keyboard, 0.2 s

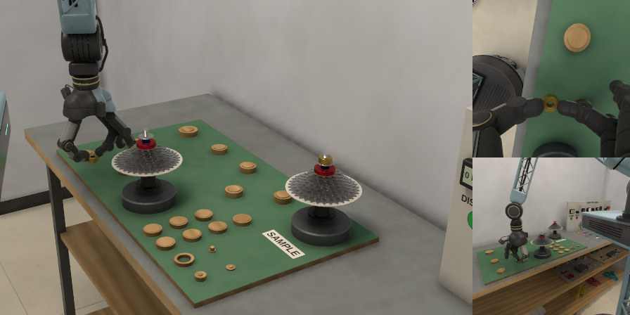R -336 678 1464, 0 100 0, 74 0 67, 18, tips 0 -23 158, 30 97 175, 0 18 161, -30 99 174. Camera 740, 0 42 91, 100 -1 0

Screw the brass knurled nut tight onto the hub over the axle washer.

> d8 r40 s8 q14 x15 index 0 -1 0 ring 0 -2 0
